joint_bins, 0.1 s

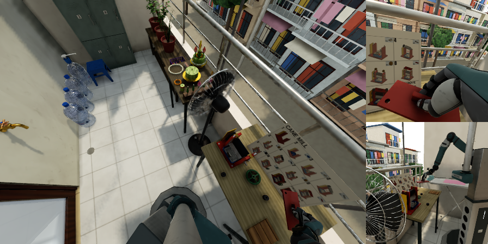R joints -51 42 118 -26 42, 391 468 177, -15 46 -87, 95 32 1, 6, tips 15 36 123, 21 57 125, 4 58 125. Torso joints 753. Base. Head 125 61. Camera -97 228 895, -28 40 -87, 82 57 0

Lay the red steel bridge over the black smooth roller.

122 119 131 134 128 0 129 128 129 128 128 128 128 128 128 128 128 128 128 128 128
